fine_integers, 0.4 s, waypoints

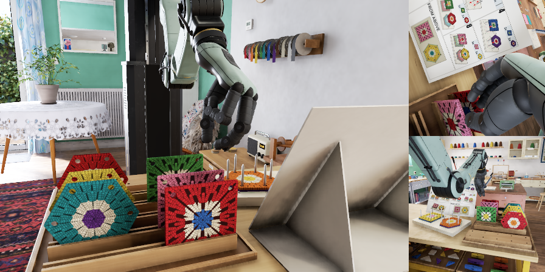R 718 -177 192, -6 -32 -95, 93 32 -16, 18, tips 19 38 148, 31 75 150, 8 74 150, -13 49 79. Camera 1164 -453 304, -85 48 -20, 49 87 2
71779,-17676,19200,17051,24364,-4487,1772,1903,3765,14849,3106,7450,14988,815,7445,14992,-1330,4865,7943

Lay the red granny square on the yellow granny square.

76942,-23085,16925,23313,20843,-393,1738,1919,3765,14847,3104,7452,14986,813,7439,14990,-1328,4868,7892
